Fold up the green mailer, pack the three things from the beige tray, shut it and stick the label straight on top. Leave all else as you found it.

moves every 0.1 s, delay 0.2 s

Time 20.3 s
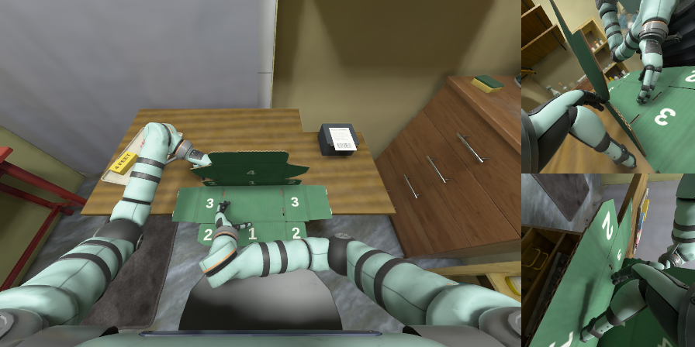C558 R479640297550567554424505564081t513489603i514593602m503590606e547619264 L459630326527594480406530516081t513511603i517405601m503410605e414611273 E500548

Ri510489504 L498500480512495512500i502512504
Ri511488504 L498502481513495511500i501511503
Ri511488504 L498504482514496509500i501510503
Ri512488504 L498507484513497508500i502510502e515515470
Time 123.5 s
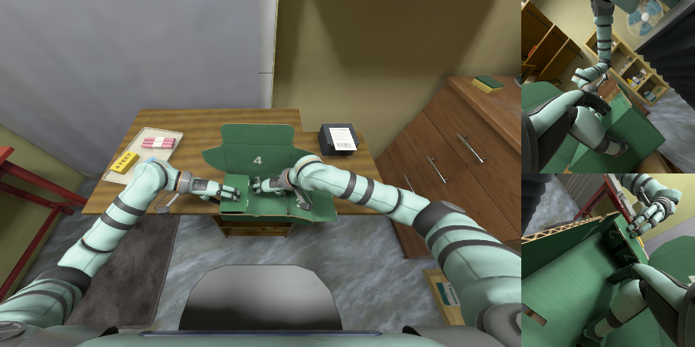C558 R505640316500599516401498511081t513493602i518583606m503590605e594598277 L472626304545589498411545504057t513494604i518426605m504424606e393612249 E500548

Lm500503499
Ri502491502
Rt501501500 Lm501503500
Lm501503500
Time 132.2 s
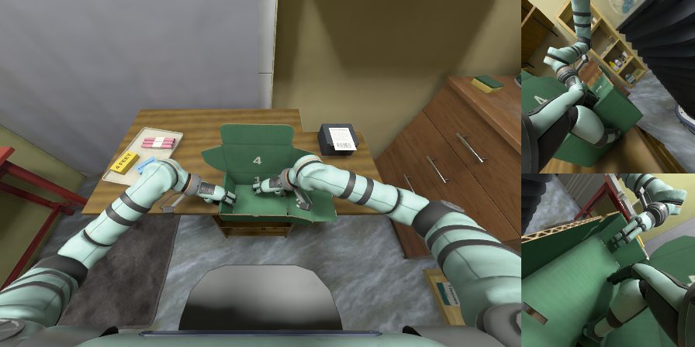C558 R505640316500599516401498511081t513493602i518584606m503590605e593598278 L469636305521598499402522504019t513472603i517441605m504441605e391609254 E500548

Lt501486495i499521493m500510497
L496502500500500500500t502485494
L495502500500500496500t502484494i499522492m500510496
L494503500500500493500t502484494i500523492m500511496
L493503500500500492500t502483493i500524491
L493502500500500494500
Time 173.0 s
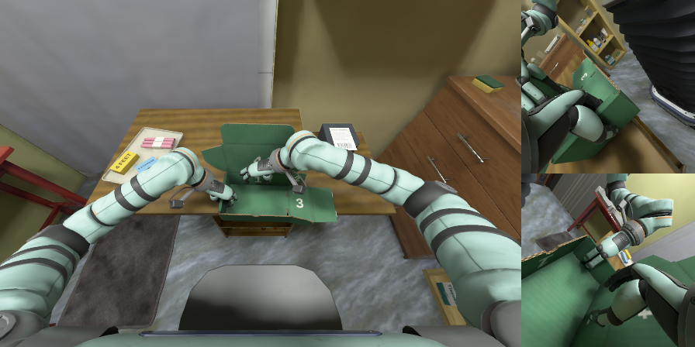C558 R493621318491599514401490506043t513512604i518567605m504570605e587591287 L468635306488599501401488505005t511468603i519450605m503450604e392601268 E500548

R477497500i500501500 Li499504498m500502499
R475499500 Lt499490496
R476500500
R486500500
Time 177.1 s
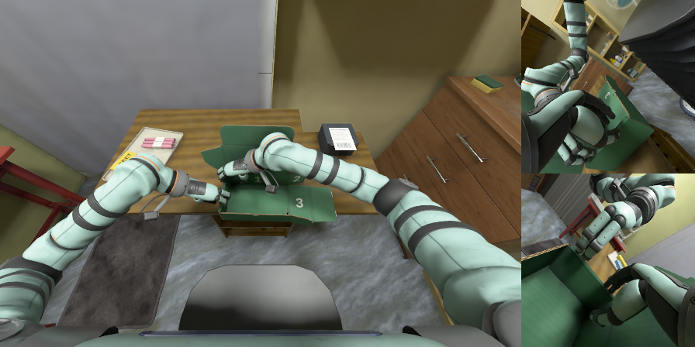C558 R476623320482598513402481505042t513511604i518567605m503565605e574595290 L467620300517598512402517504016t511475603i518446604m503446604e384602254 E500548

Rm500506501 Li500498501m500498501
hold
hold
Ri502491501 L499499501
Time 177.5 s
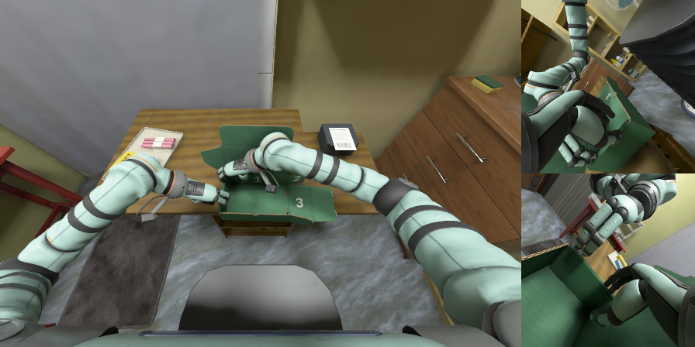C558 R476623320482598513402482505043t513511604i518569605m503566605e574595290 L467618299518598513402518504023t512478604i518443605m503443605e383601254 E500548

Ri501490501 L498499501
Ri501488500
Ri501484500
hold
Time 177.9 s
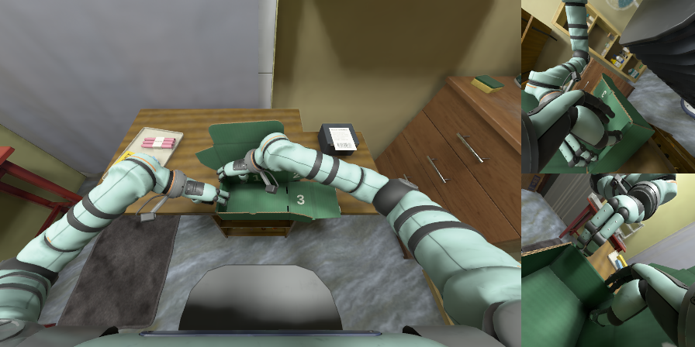C558 R476623320482598513402482505047t513511604i518575606m503567605e574595290 L467618299518598513402518504023t512478604i518443605m503443605e383601253 E500548

Ri501479500 L501499500
Ri501476499
Ri501475498
R503509500i501473497
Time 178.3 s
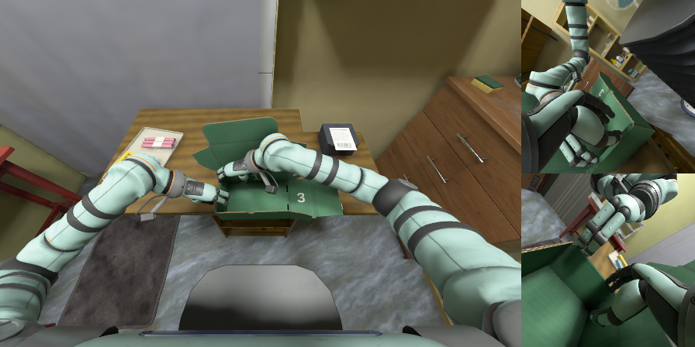C558 R476623320482598513402482505049t513511604i518577606m503567605e574595290 L467618299518598513402518504023t512478604i518443605m503443605e383601253 E500548

R504507500
R504507499i500477496
R504506499
R504505499
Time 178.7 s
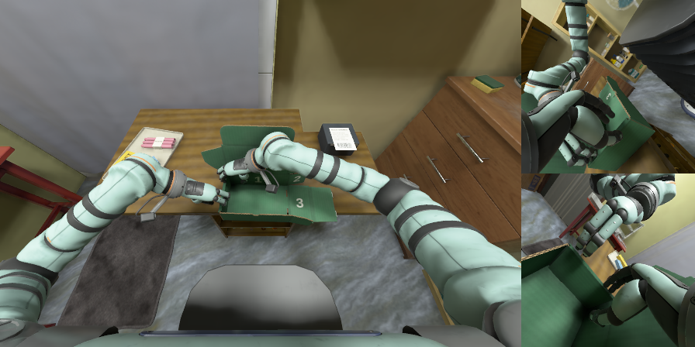C558 R476622320483598513402482505043t513511604i519566605m503567605e574595290 L467618299518598513402518504023t512478604i518443605m503443605e383601253 E500548

R505503499
R505501499i500483497
R504499500i500488498
R502494500i500511502
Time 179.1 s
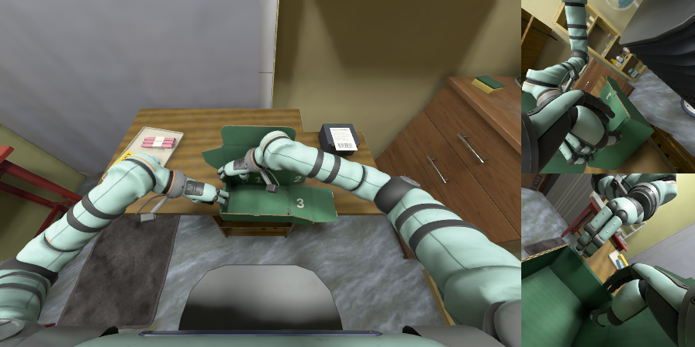C558 R477622319485598512401484505038t513511604i518556604m503568605e575594290 L467618299518597513402518504023t512478604i518443605m503443605e383601253 E500548

R503490498t500499500i499517503m500501500e501497501
R511487496t500493500i499520502m500507500
R518488495t500487500i499519501m500512500
R513493496t500484500i500519500m500516500
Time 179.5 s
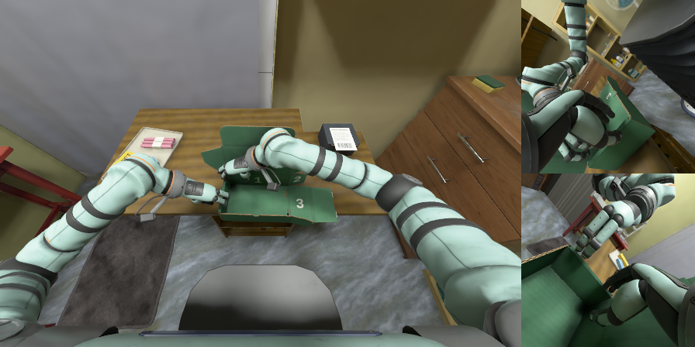C558 R479619319486598513401486505043t513511605i518564605m503569605e575592291 L467618299518598513402518504023t512478604i518443605m503443605e383601252 E500548

Rt500484498i500513499m500515499
Ri500509498
Rt500495499
hold
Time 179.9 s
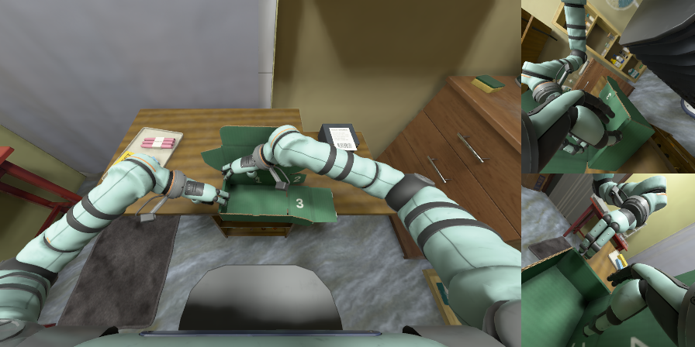C558 R483617318487598513401486505081t513492604i518586605m503587605e579591290 L467618299518598513402518504023t512478604i518443605m503443605e383601253 E500548

hold
hold
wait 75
R520501496500502501500 L509497511501499503500t500502501i500498500m501498500
R540504494499503501500 L518495523501497506500t500508501i500492500m501492500
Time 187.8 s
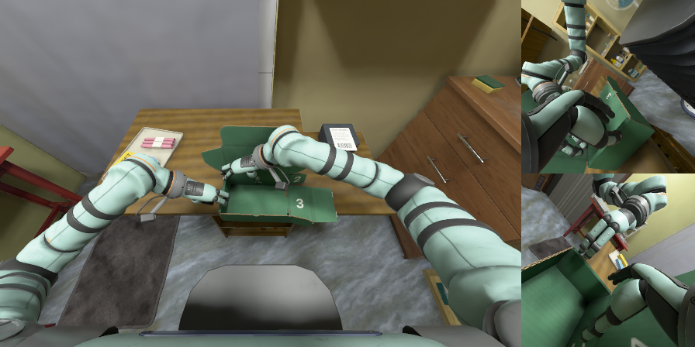C558 R483617318487598513401486505081t513489603i518588605m503589605e579591290 L467618299518598513402518504023t512478604i518443605m503443605e383601252 E500548

R548507494498503502500 L525495524500496507500t500513500i500487500m500487500e523499539
R547508495498503502500 L529497520500496506500t500517500i500484500m500484500e527501536
R545508494498503501500 L532500515500496506500t500515500i500486500m500486500e529501534
R544509494498503501500 L532504512500497506500e531502529
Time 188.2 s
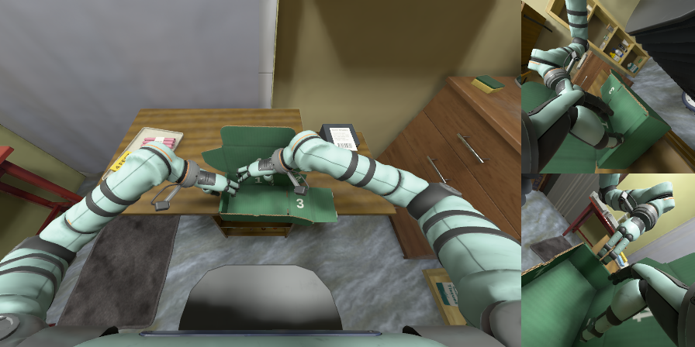C558 R496620316485598512402484509081t513489603i518588605m503589605e592591283 L473618307510599514401510501038t512485605i518435606m504435606e389600264 E500548

R544510495498503501500 L523510508501498505500
R544512494498503501500 L512515505501498503500
R543514494498503501500e525496468 L504525504
R542515495498503501500 L499533503
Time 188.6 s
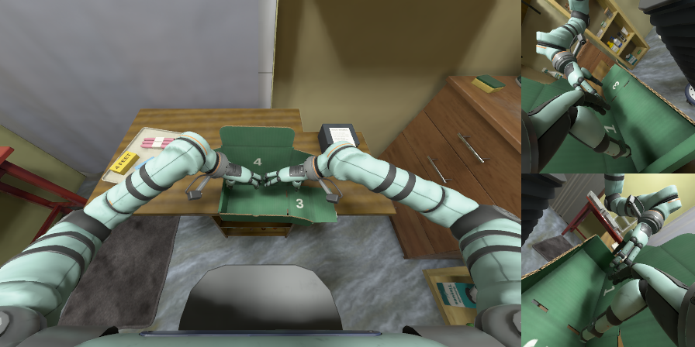C558 R516624314483598510403482514081t513489603i518588605m503589605e608589269 L485620313501599514400501496066t512500605i518422606m504422606e401601276 E500548

R543514496498503501500 L498532501
R544511498498503501500 L498526500
R547508503498503501500 L499519499
R548505509498503501500 L499514499
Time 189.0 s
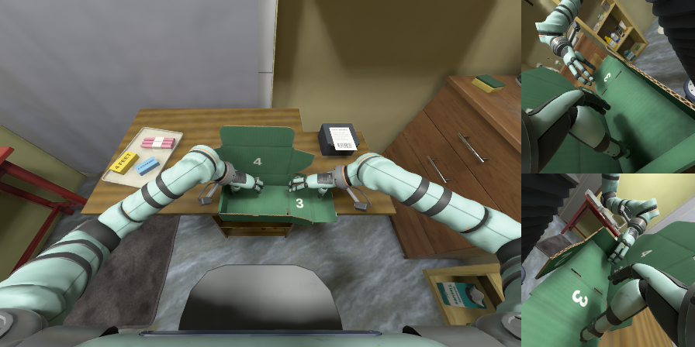C558 R536631311481598508404480519081t513489603i518588605m503589605e618586255 L486634314500599514400500495066t512500605i518421606m504421605e404607271 E500548

R536503516497503501500 L499510499
R520501523497502500500 L499508499500500501500
R507500529497501500500 L499509500t501497500i500502500m500501500
R498500531497501500500 Lt502491501i500506501m500503500
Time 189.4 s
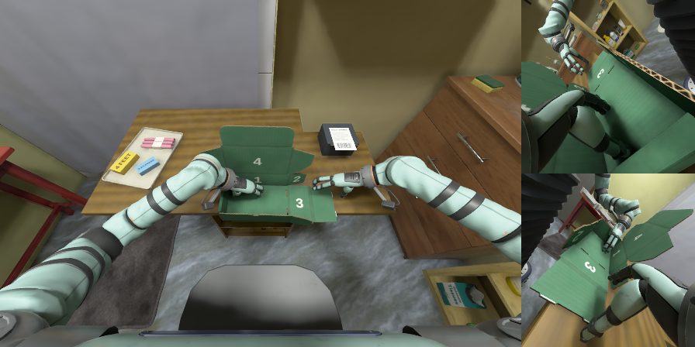C558 R555634316479598505405478524081t513489603i518588605m503589605e623582249 L486640315501599514400501495066t512500605i518422606m504421605e404610269 E500548

R489500522496501500500 Lt502485501i501509501m500505500
R482500510496501501500 Lt502487501i501508501
R474501505497501501500 Lt502489501i500506501m500501500
R471502502497501500500 Lt502492501i500505501m500499500
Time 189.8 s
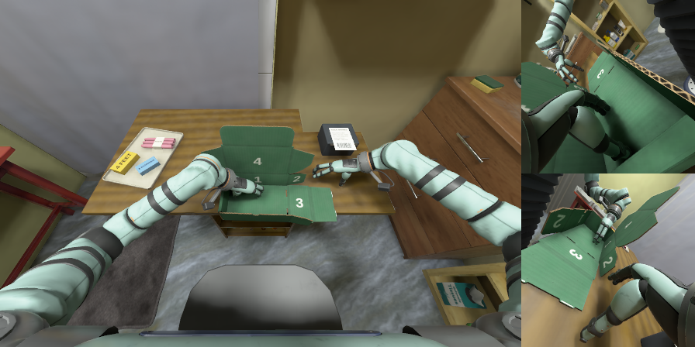C558 R555634327478598500406479526081t513489603i518588605m503589605e618585259 L486640315501599514400502495065t511501605i517422605m504424606e405610269 E500548

R481501486499505497500 Lt502495500i501503500m500498500
R493500468501508494500 Lt502497500i501502500m500498500
R493500461501509493500 Lt501498500m500498500
R486500462501510493500 Li500501500
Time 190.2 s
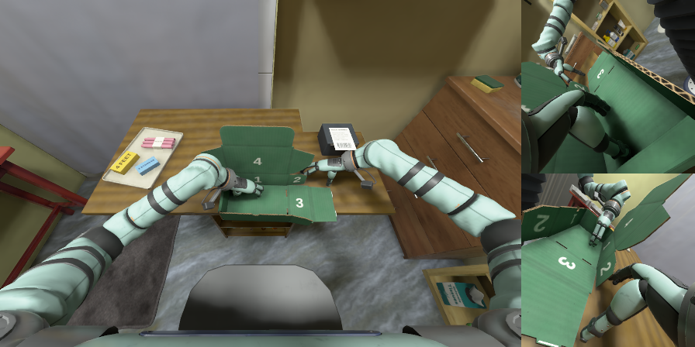C558 R545636326479598497407481531081t513489603i517588605m503589605e615587262 L486640315501599514400501495063t511499605i517423606m504425606e405610269 E500548

R476501469501509493500i501501500e501505492
R468502478501508494500 Lt502499500
R464502491501507495500 Li501500501m500499500
R464503503501505497500i502502499
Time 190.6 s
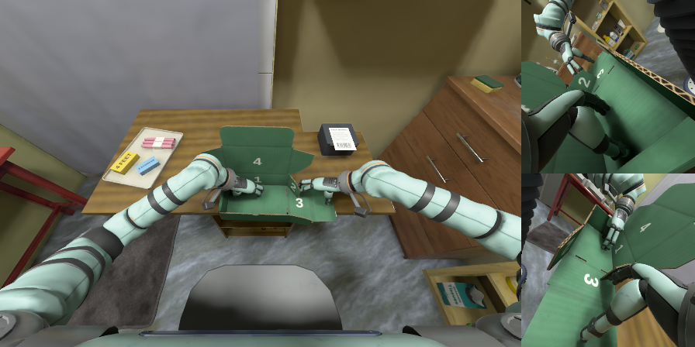C557 R539637310490600501411491544081t513489603i517588604m503589605e620584255 L486640315500599514400501495064t511499604i517422605m504423606e405610269 E500548

R468502515
R474500521i500501500m501502500 Li501500500
R485499515500500500500i499500500
R496499505
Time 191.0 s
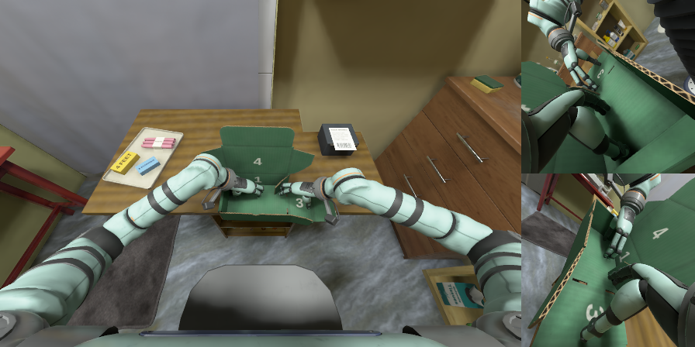C557 R524638311495600503414494551081t513489603i519590604m503588605e610595262 L486640315501599514400502495064t511499604i517422605m504422605e405610269 E500548

Rm499503500 Lt501500500
hold
R500499501m499503500
hold
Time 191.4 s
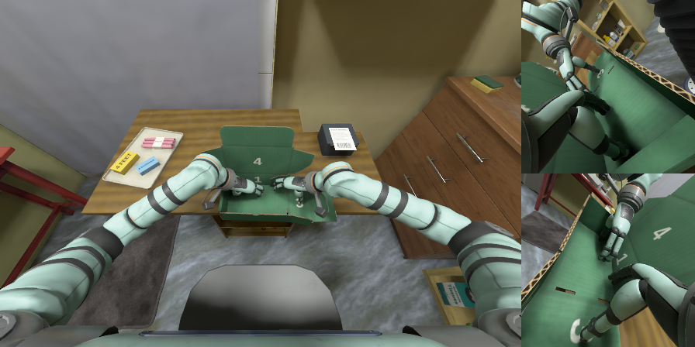C558 R521638314495600503414494551081t513489603i518589604m505588605e606596266 L486640315501599514400501495064t511499604i517422605m504422605e405610269 E500548

Rm498503499
hold
R502499499m498504499
R510497490
R519494482m498503499
R526494483
R532495488m499500500
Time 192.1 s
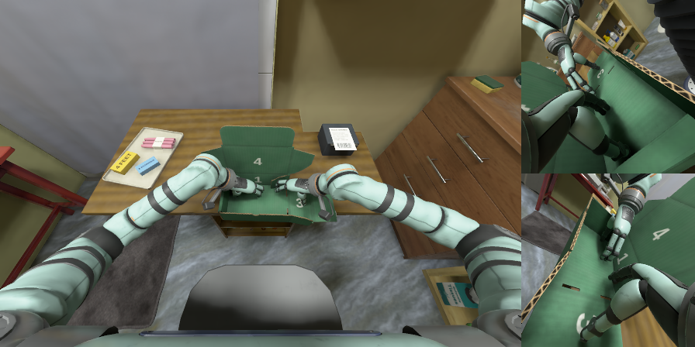C558 R524637311495600503414494551081t513489603i518589604m503592605e608595264 L487640315501599514400501495065t511499604i517422605m504422605e405610269 E500548

R542495489501494499500m501498500
R548495487502487499500
R543496485503485500500m501498500e524459476
R533497481503485500500
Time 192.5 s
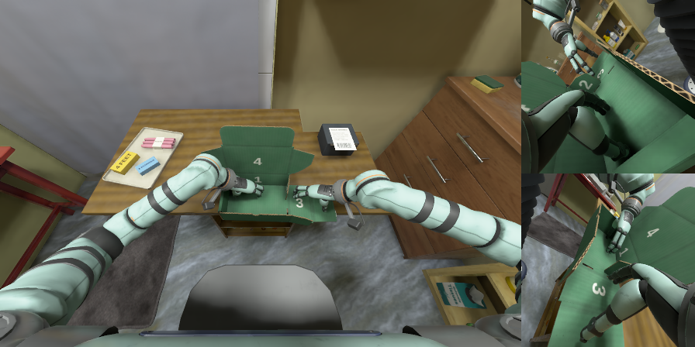C558 R540635305495600504411494545081t513489603i518589604m503591605e620585254 L486640315501599514400501495065t511499604i517422605m504422605e405610269 E500548

R523499470503485499500
R514501461503485499500
R506502462504486499500
R498503467505487498500
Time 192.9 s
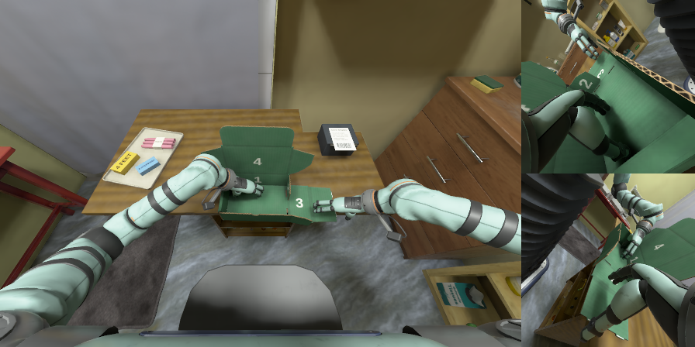C557 R553635294494599509403493523081t513489603i518589604m503590605e629568243 L486640315501599514400502495065t511500604i517422605m504422605e405610269 E500548

R483505479507491497500
R471506492508495496500
R476504507506498497500
R489501518
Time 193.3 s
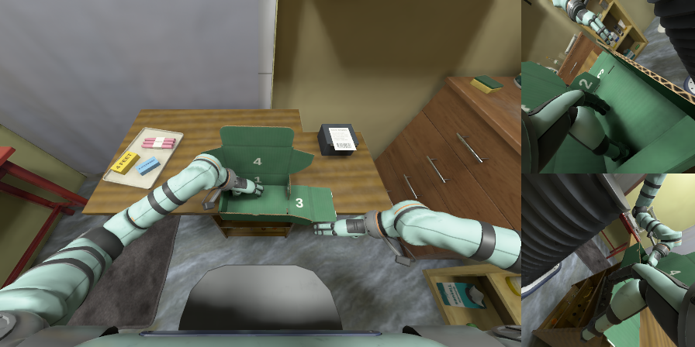C557 R549637282496598518400495506081t513489603i518589604m503590605e630566238 L486640316501599514400502495065t511500604i517422605m504422605e405610269 E500548

R495499522
R496498522
R497497522
R496496523499500500500
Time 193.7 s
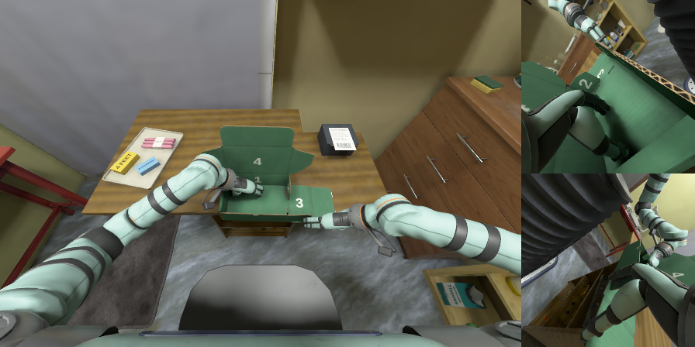C557 R544638290498598521400497505081t513489603i518589604m504589605e627575243 L486640315501599514400502495065t511500604i517422605m504422605e405610269 E500548

R490494523494500501500m499500501
R482494522489500502500
R475497518488500502500
R472501512488500501500m499501500
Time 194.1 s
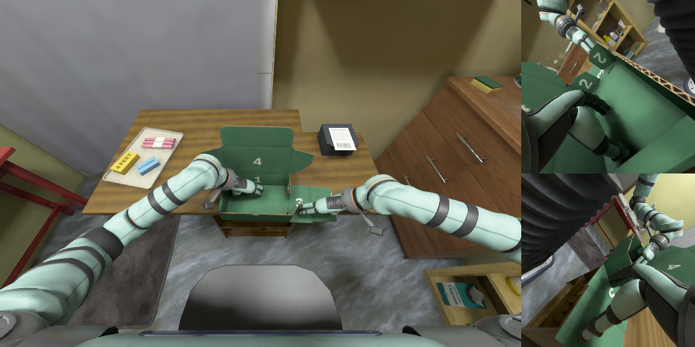C557 R541636299496599515400496505081t513489603i518589604m504589606e624578251 L486640315501599514400502495065t511500604i517422605m504422605e405610269 E500548

R471503503492500501500
R471503495
R474502486500500500500m500501499
R479501481
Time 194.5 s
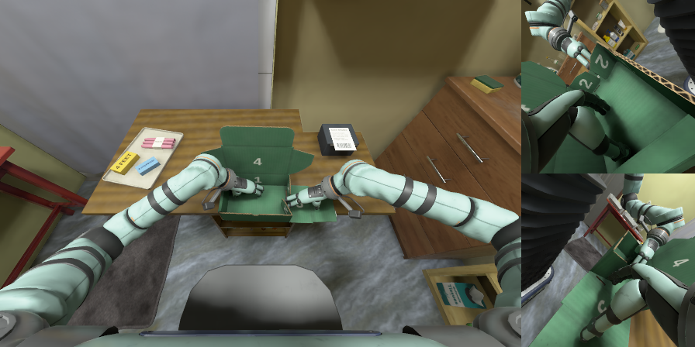C558 R529637302494600500400494505081t513489603i518588604m503589606e616584264 L486640315501599514400502495065t511500604i517422605m504422605e405610269 E500548

R488500487
hold
hold
R501499502i501501499
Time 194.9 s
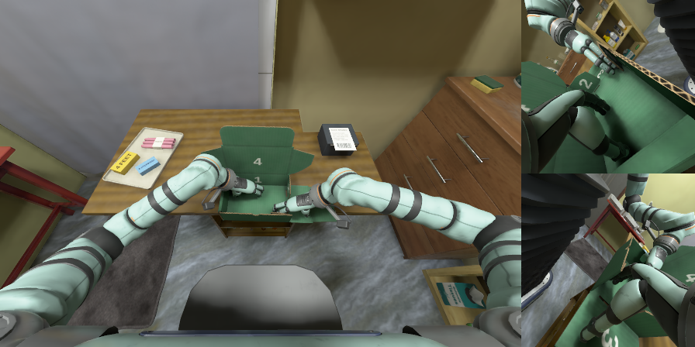C558 R522638297495600501400495505081t513489603i517589604m503590605e612589266 L486640315501599514400501495065t511499604i517422605m504422605e405610269 E500548

R510497510
R520494518e508490498
R527494515
R529495509i500500501
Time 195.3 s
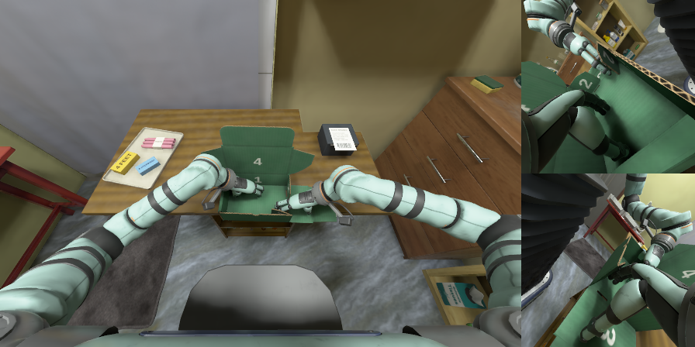C558 R525637300495600501400495505081t513489603i518589603m503590605e613587266 L486640315501599514400501495065t511499604i517422605m504422605e405610269 E500548

R519496504
hold
hold
hold
